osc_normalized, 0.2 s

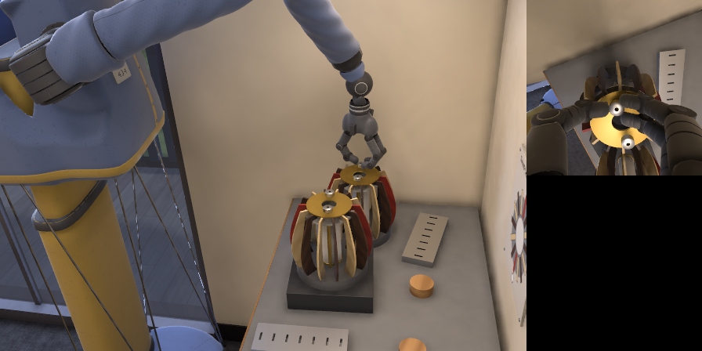R 765 166 227, 0 0 -100, 89 -46 0, 15, tips 0 -19 159, 15 16 160, -15 21 160. Base. Camera 780 -1311 1071, -19 84 -51, 98 16 -10

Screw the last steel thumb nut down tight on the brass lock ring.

[0.002, 0.007, 0.002, 0.001, 0.001, -0.490, 0.84, 0.000, -0.004, -0.011, 0.000, 0.003, -0.012, 0.000, -0.031, -0.014, 0.000, 0.000, 0.000]
